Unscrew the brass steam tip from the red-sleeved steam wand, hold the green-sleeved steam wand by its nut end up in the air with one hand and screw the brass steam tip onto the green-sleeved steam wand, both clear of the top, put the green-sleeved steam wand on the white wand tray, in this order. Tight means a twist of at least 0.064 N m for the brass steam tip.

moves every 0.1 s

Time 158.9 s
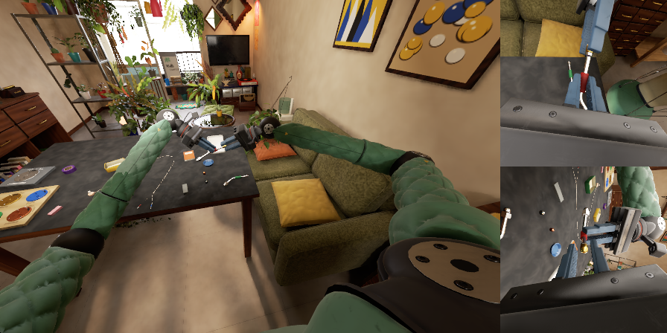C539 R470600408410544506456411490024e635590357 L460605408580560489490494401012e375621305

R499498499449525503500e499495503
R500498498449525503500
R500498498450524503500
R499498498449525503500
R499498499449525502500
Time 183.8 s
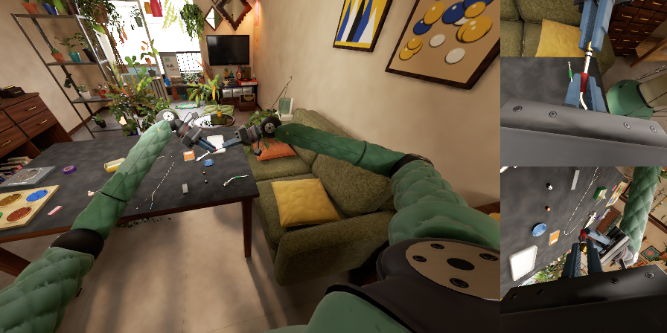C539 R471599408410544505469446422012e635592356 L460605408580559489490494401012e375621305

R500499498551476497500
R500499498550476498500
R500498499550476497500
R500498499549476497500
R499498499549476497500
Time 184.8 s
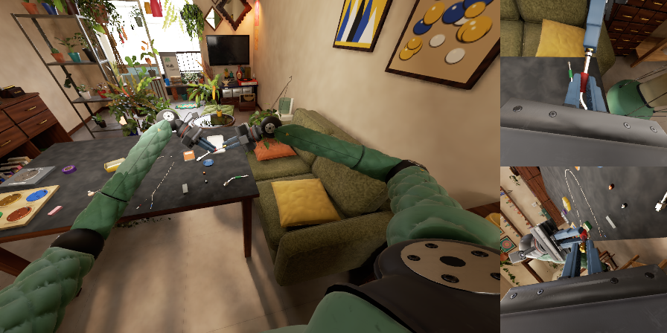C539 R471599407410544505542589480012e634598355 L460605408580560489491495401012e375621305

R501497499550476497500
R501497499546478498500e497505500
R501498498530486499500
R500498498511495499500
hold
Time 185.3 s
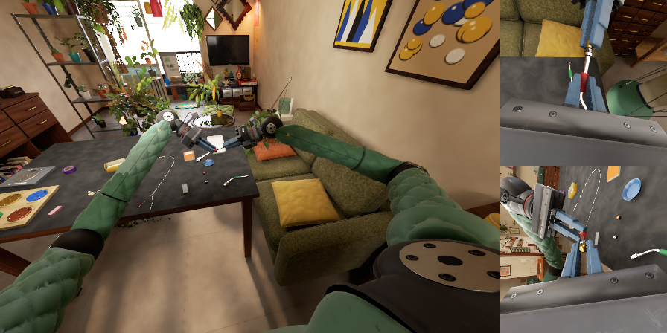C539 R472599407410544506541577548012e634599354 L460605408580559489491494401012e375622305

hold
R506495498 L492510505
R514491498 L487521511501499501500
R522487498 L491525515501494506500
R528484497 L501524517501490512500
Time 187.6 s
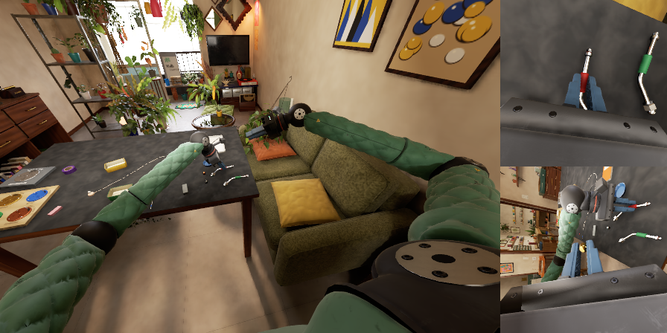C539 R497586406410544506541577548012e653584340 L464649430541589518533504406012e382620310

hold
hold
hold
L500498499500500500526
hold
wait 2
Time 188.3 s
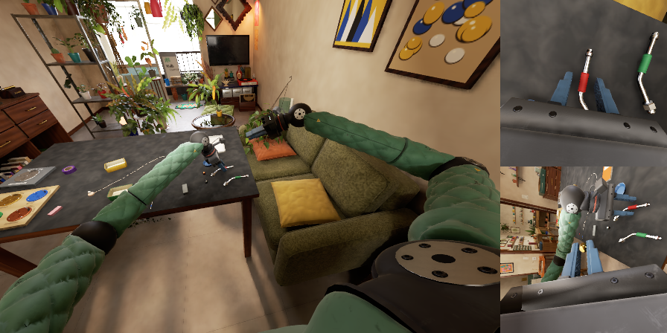C539 R497586406410544506541577548012e653584340 L464649430541589518533504406038e382620310

hold
hold
L499490499
L499476499500498500500
L500466494500493500500e500494504
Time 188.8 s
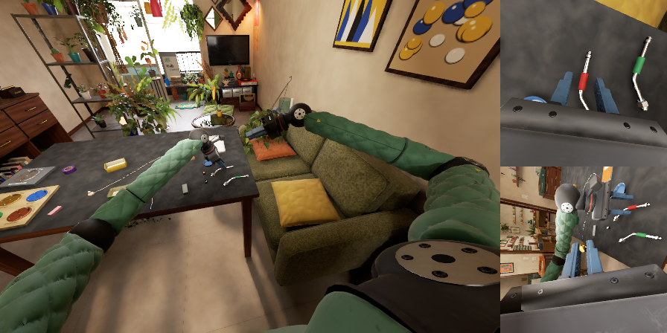C539 R497587406410544506541577548012e653584340 L464643430541589519536503407038e381618311

L502464486500488499500
R499498498 L504471475500484498500
L504483466500483499500
L504493459500482499500
L506496454500481498500e490522477
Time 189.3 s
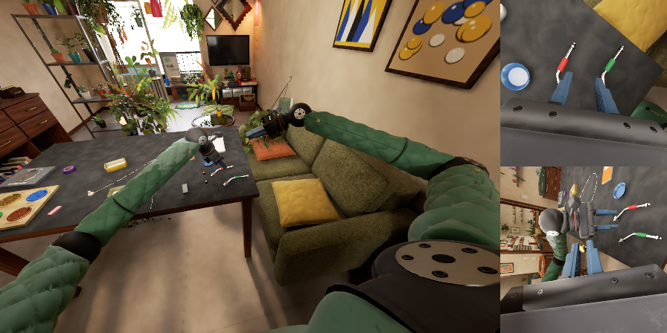C539 R497586406410544506541577548012e653584340 L466633414535589531562503422038e373622304

L506497457499483498500e494521480
L505500464499484498500
R500499499 L503505474499487499500
L502512480500490499500
L501512486500494500500
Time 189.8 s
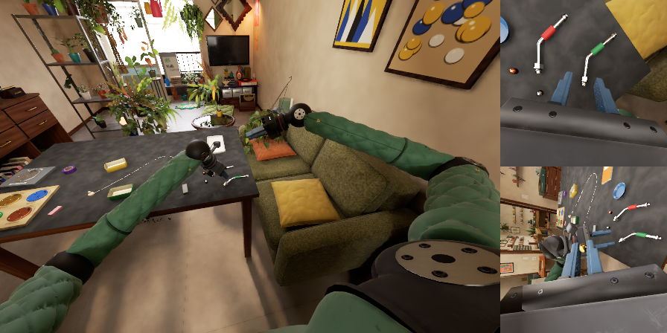C539 R497586406410544506541577548012e653584341 L468636399529588538580500439038e370631294

L500506492500497500500
hold
hold
hold
L502508501499499500500
L504518503
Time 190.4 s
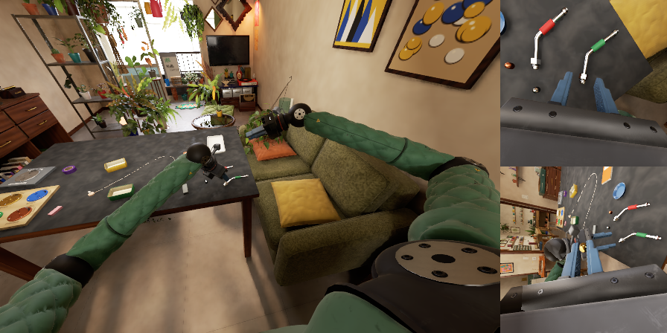C539 R497586406410544506541577548012e653584341 L468638399528588538581500441038e370633293

L505522503500499500500
L504520503500498500500
R499498498 L503517502
L502513501
L501506500
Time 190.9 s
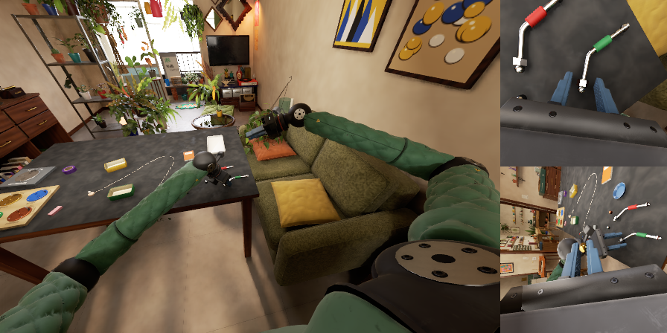C539 R497586406410544506541577548012e653584341 L470649400527589538582500443038e373637291

L500501500
hold
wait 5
L500499500500500499462
hold
L500499499
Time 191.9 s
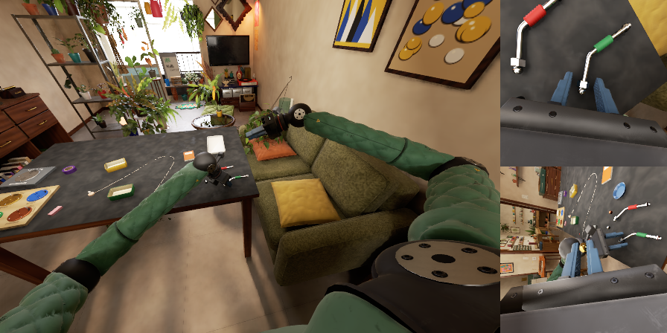C539 R497586406410544506541577548012e653584341 L470650401527588538582499443038e373637291

hold
hold
hold
L500491499501501499500
L500477499501502497500
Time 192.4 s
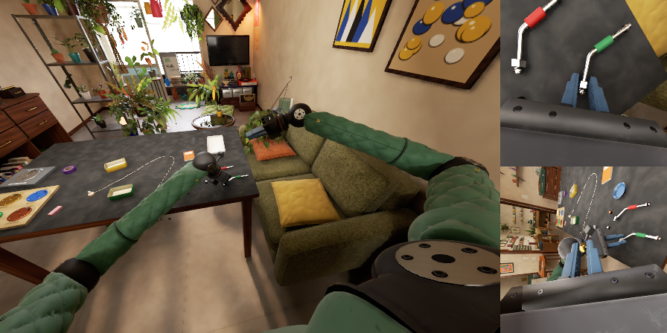C539 R497587406410544506541577548012e653584341 L470648401528588538582499442018e373637291

L496463499501504494500e498493505
L489456499500506491500e493493501
R497499499 L478459500501507488500
R493501499 L468464501501508486500
R484506499 L461469501501509486500
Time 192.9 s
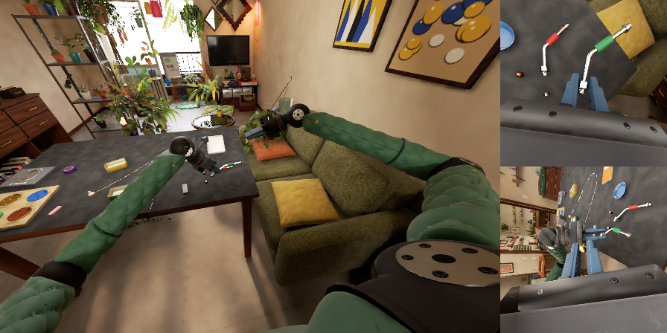C539 R495587406410544506541577548012e652585342 L460628401549580534572485433018e366634289

R474511500 L458472502501509486500
R464517501e469524523 L461474502502508486500
R456520502e463527526 L468477501501508487500
R461517501 L479478499501507489500
R478509499 L492478499501505491500
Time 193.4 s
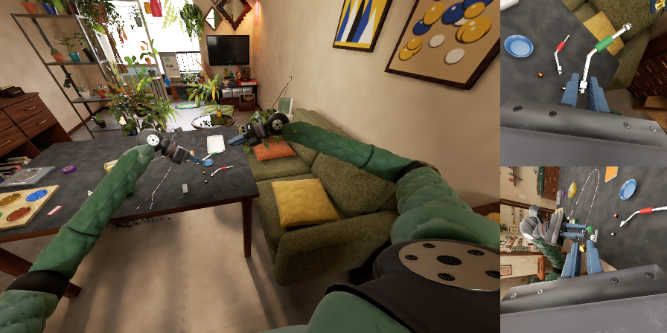C539 R477597407410544506541577548012e639596351 L445616402570566527557471423018e360633283

R493502499 L500482498501503495500
R499498498 L502490498
R498498498 L499497498
R499498499 L499499499500500499500
hold
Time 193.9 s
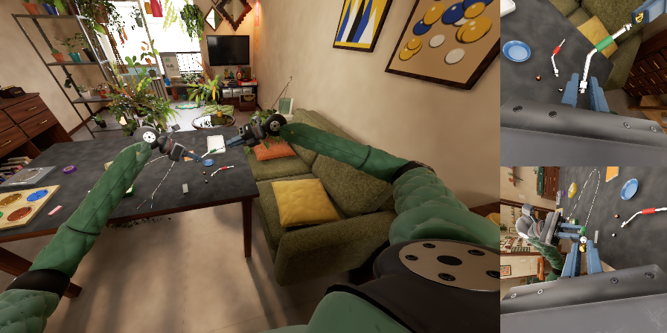C539 R476597408410544506541577548012e637597353 L445613402573563526555470422018e360632283

R500498499
hold
L500498498
R500498498 L500498498
hold
hold
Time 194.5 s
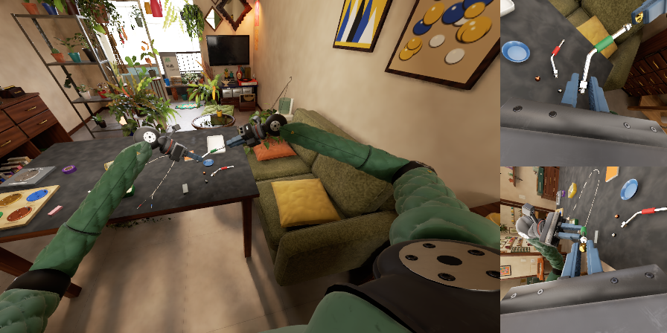C539 R476597407410544506541577548012e638597352 L445613402573563526555470422018e360633283

R500499499 L500498499
hold
hold
R497499498
R495500498
R494501499
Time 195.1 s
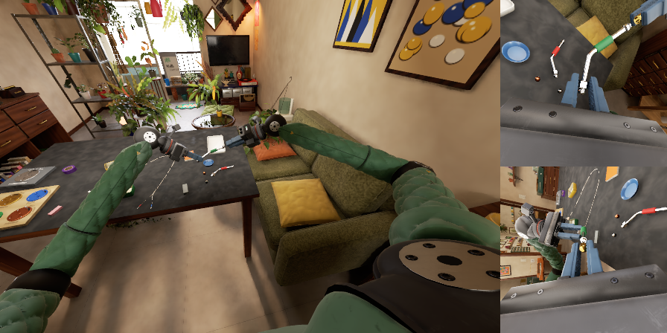C539 R475597407410544506541577548012e637597353 L445613402573563526555470422018e360632284

R494501499
R493501499
R493501499
R494501499
R495501498
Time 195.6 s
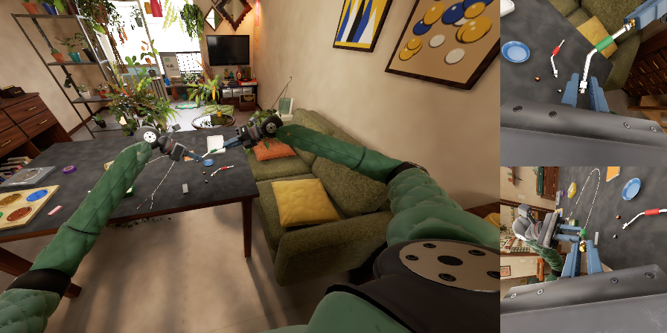C539 R472599408410544506541577548012e634599354 L445613402573563526555470422018e360632283

R496500498
R496500498
R498499499500500499500
hold
hold
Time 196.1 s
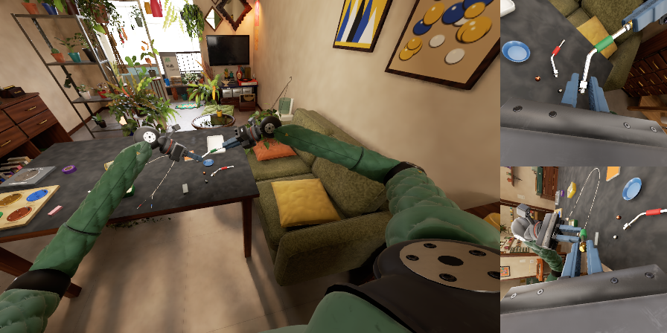C539 R471599408411545506542577548012e633599355 L445613402573563526555469422018e360633283

R499499498
R499499498497502500500
R499499498480511501500
R499499498461520502500
R499499499451525503500
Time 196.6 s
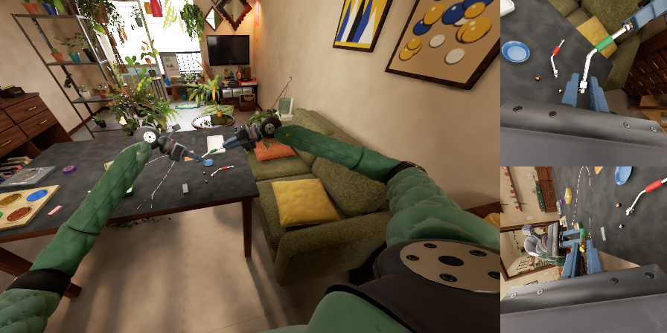C539 R471599407411544507545589507012e634599355 L445613402573563526554470422018e360633283

R499499499449525503500e498498503
R499498499450525503500
R498498498450525503500
R498499498449525503500
R498499499449525503500
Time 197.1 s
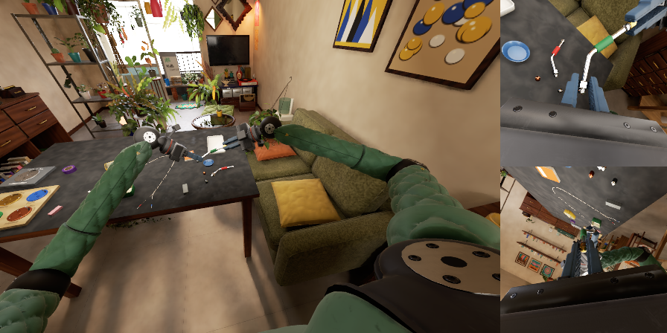C539 R471599408411544506520553418012e634596355 L445613402573563526555469422018e360633283

R499498499448525503500
R499498498449525503500e497496504
R499499498450525503500
R498499498449526503500
R499499499450525503500
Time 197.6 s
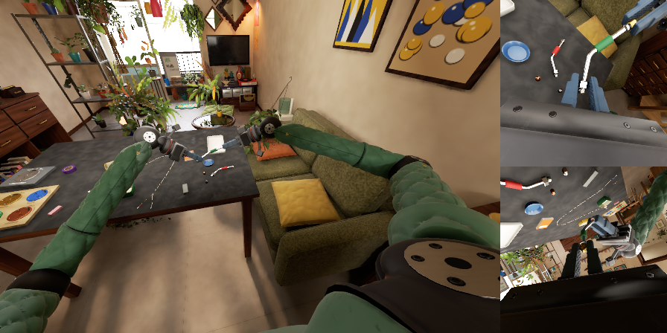C539 R471599408411544507475463411012e635593356 L445613402573563526555470422018e360632283

R499499499450524503500
R499499499450524503500
R498498498449525503500
R498498498448526503500e497496504
R499499498448525503500
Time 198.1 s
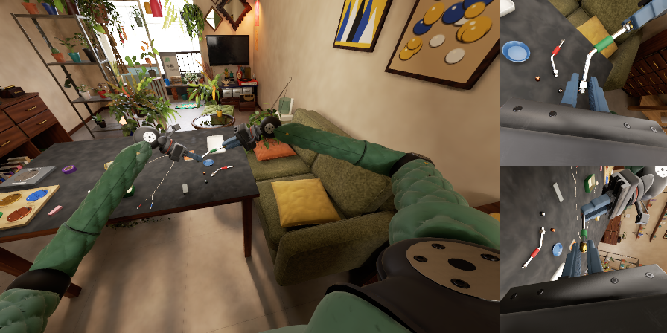C539 R471599408411544507455411493012e635591356 L445613402573563526555470422018e360633283

R499499498450525503500
R500499498449525503500
R500498498449525503500
R500498499448525503500
R501497498449525503500
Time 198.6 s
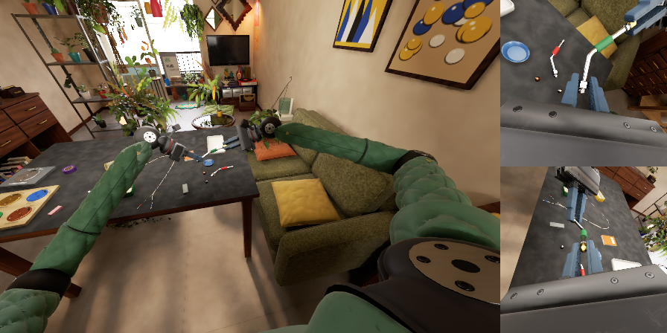C539 R471599408411544506480447583012e636589356 L445613402573563526555470422018e360632283

R501498498452524503500e499494503
R501497498470515501500
R501498499489505500500
hold
hold
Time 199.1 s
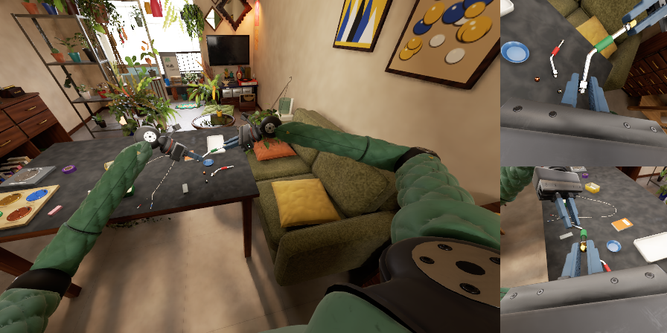C539 R471599408411545507497480598012e637586357 L445612402573563526554469422018e360632284

R500498498500500500512
hold
hold
R500498499
R500498499504498500500
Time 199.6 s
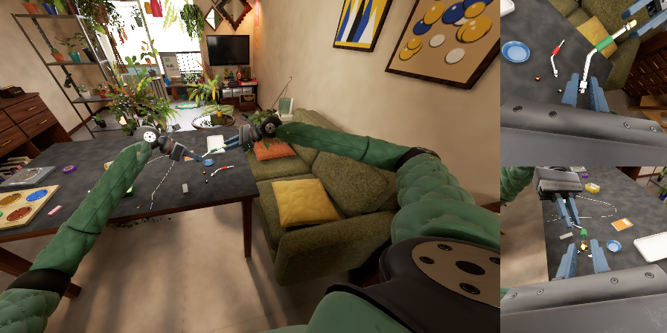C539 R472599408411545507497480598024e637586357 L445612402573563526555470422018e360632284

R500498499520490499500
R499498499538481497500
R499498498547477496500
R499499498548476497500
R499499499548476497500
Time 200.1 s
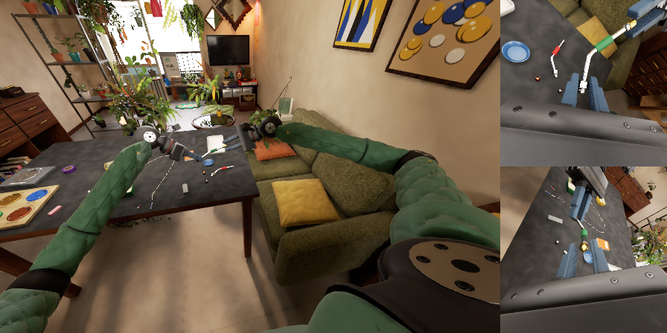C539 R472599408411545506465423553024e636588356 L445612402573563526555470422018e360632284

R499499499548476497500
R499498499549476497500
R499498498549476497500e496507501
R499498498548476497500
R500498498549476497500
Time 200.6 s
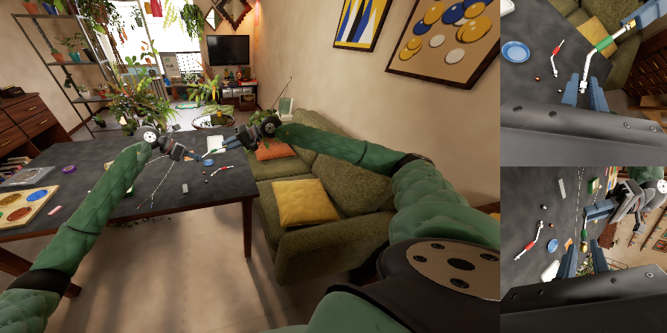C539 R471599408411545506457420458024e636591356 L445613402573563526555470422018e360632283

R499499499549476497500
R499499499549476497500
R499498499549476497500
R500498498548476497500e494506502
R500499498549476497500
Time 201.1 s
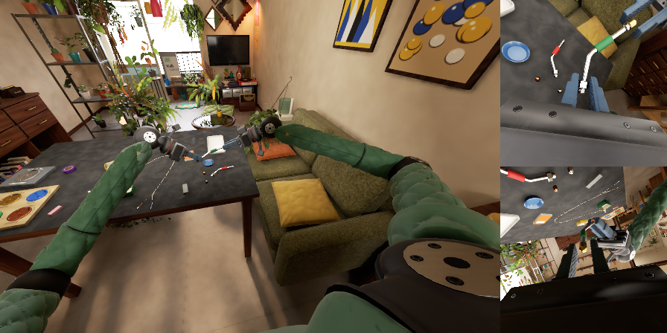C539 R471599408411544506488491401024e635594355 L445613402573563526555470422018e360632283

R500498499549476497500
R499499499548476496500
R499498499548476496500
R499498498549475497500
R499498498549475497500e494506502
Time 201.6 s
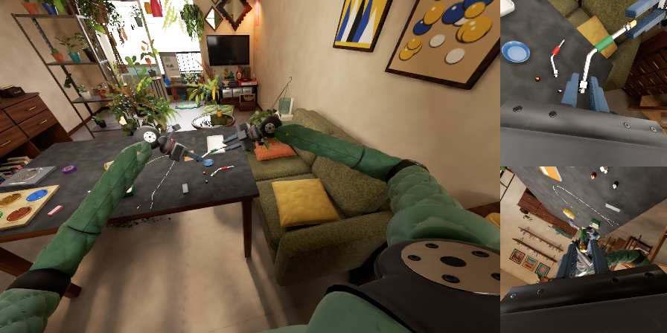C539 R471599408411545506531570436024e634597355 L445613402573563526555470422018e360632283

R499499499549476497500
R499498499549476497500
R499499498549475497500
R499498499548476497500
R499499499548476497500
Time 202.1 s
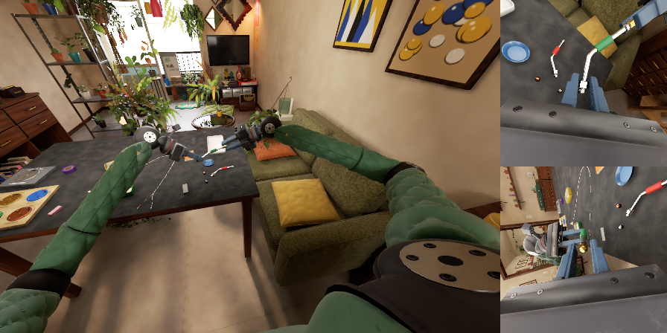C539 R471599408411545506544585529024e633599355 L445613402573563526555470422018e360632283

R500499498546478497500e496505501
R500498498530486498500
L500498498
R499498499502499500500
hold
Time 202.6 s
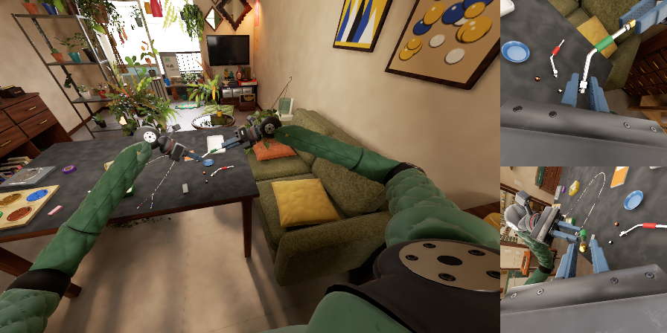C539 R471599408411544507538567564024e633600355 L445612402573563526555470422018e360632283

hold
R500498499500500500476
hold
hold
hold
R499498498496502500500
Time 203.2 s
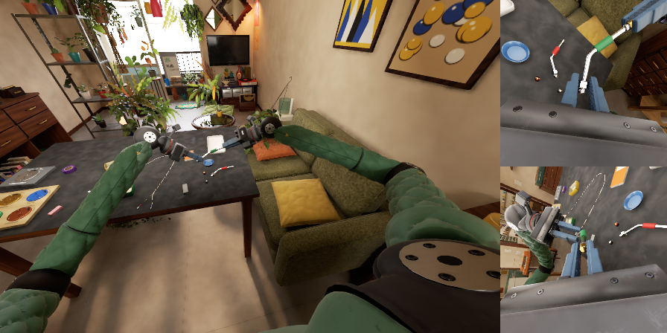C539 R471599408411544506538568563012e633600355 L445613402573563526555470422018e360632283

R499498498479510501500
R499499498461520502500
R499499499451525503500
R499499499450525504500e497498503
R499499499449525504500
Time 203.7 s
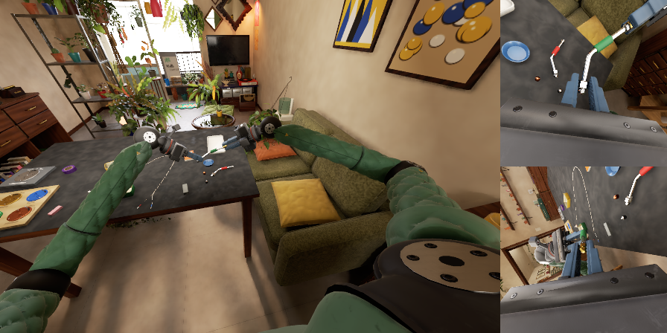C539 R471600408411544506543589483012e634598355 L445613402573563526555470422018e360633283

R499498498449526503500
R499498498450525503500
R499498498449526503500
R499499499449525503500
R499498499449525503500
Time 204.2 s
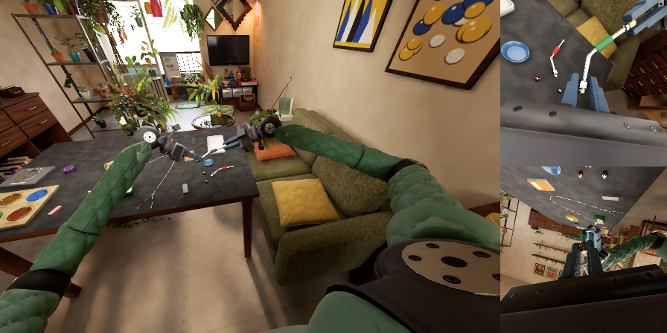C539 R471599408411545506511534406012e634596355 L445613402573563526555469422018e360633283

R499498499450526503500e498497503
R499498498450526503500
R499499498449525503500
R499499499449526503500
R499499499449526503500
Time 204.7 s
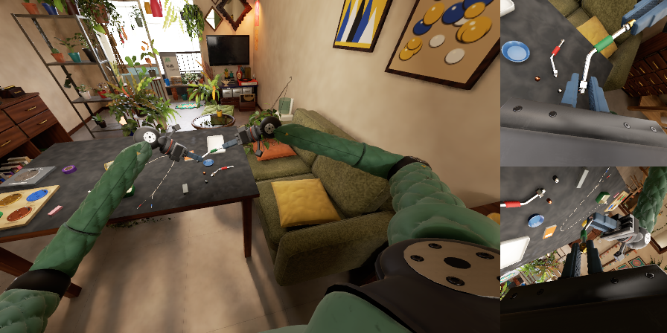C539 R471599408411544506467445423012e635594356 L445613402573563526555469422018e360633283

R499499499449526503500e497496504
R499499499450525503500
R499498499450525503500
R499499498448526503500
R499498498449525503500
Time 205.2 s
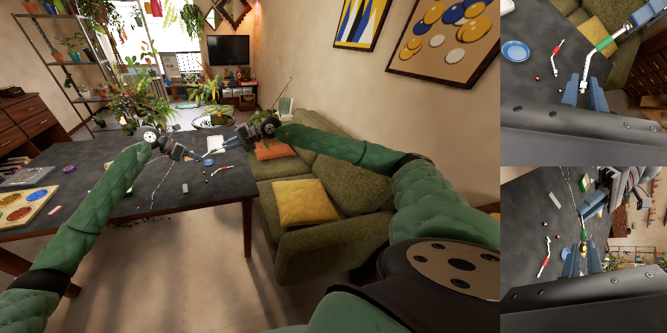C539 R471599408410544506457411516012e636591356 L445613402573564526555470422018e360632283

R499498499450525502500
R499499499449525502500
R499499499449525503500e497495504
R499499499450525503500
R499498498449526503500
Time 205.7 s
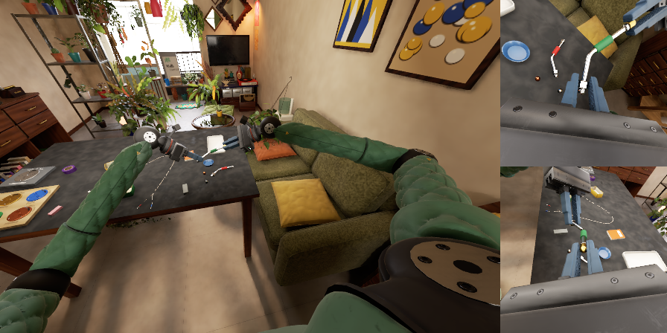C539 R471599408411544506490465593012e636588357 L445613402573564526555470422018e360632283

R499499498453523502500
R499499499470515501500
R499499499488506500500
R499499498498501500500
hold
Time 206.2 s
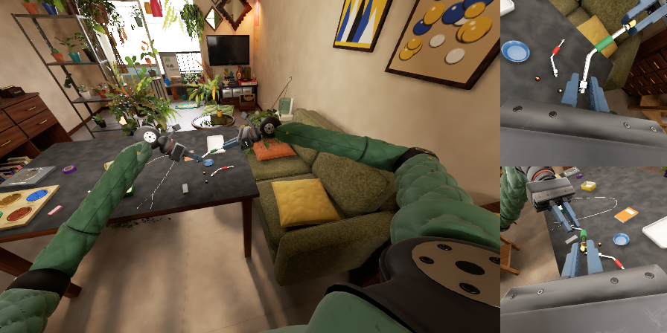C539 R471599408411544507508501600012e636586357 L445613402573564526555470422018e360632283

R499498499500500500512
hold
hold
hold
R500498498504498499500
